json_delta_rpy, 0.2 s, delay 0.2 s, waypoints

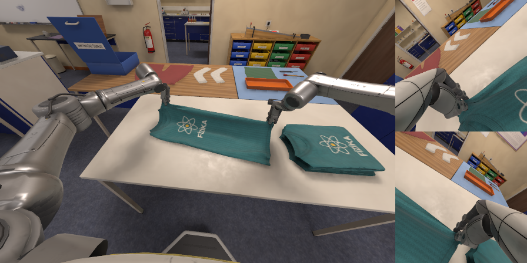R 703 -328 908, -6 1 -100, 98 -19 -6, 0, tips 17 43 134, 26 54 136, 4 54 135, -11 51 132. L 816 270 912, -6 1 -100, -98 19 6, 0, tips 17 -40 134, 26 -55 136, 7 -55 137, -11 -52 132. Base. Head 6 46. Camera 137 8 1380, 69 7 -72, 10 -100 0

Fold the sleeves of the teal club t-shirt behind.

{"right": {"position": {"x": 18.7, "y": -5.0, "z": -17.0}, "rotation": {"roll": 0.4, "pitch": 2.7, "yaw": 0.2}, "thumb": {"thumb_x": 6.4, "thumb_y": 43.7, "thumb_z": -26.6}, "index": {"index_x": -9.0, "index_y": -26.7, "index_z": -14.6}, "middle": {"middle_x": 1.9, "middle_y": -13.5, "middle_z": -7.6}, "ring": {"ring_x": 0.0, "ring_y": 0.1, "ring_z": 0.0}}, "left": {"position": {"x": 18.7, "y": -5.1, "z": -16.1}, "rotation": {"roll": 0.8, "pitch": 2.9, "yaw": 0.1}, "thumb": {"thumb_x": 7.0, "thumb_y": -45.7, "thumb_z": -26.0}, "index": {"index_x": -8.9, "index_y": 27.3, "index_z": -15.1}, "middle": {"middle_x": -2.3, "middle_y": 17.1, "middle_z": -10.1}, "ring": {"ring_x": 0.0, "ring_y": 0.1, "ring_z": -0.1}}, "base": {"forward": -0.1, "left": -0.4, "turn_left": 0.1}, "head": {"pan": -0.4, "tilt": 0.0}}
